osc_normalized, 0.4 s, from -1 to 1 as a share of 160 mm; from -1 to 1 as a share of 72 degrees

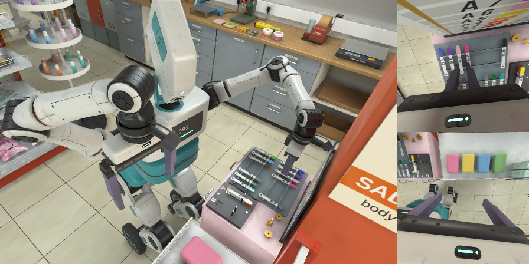R 336 -284 307, 0 0 -100, 0 -100 0, 128. L 472 257 50, 0 -1 -100, 15 -99 0, 20. Base. Camera 645 -452 785, -51 54 -67, 69 72 6

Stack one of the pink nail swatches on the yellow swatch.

[0.000, 0.000, 0.000, 0.000, 0.000, 0.000, -1.00, 0.014, 0.047, -0.101, 0.000, 0.000, 0.000, 0.68, 0.000, 0.000, 0.000]
